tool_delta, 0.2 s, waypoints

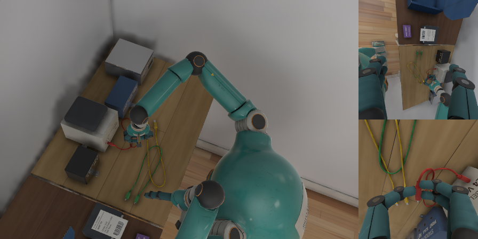R -36 1326 676, -2 100 8, -99 0 -14, 5, tips 0 -12 128, 12 10 129, -12 11 130. L 81 1035 303, -36 92 13, -87 -38 31, 126, tips 0 75 145, 12 -74 147, -12 -74 147. Base. Camera 2221, 9 86 51, 99 -11 0

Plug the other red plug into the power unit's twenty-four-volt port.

R532530498496500469495t500512493i500491495m500490495 L500500501 B500500500
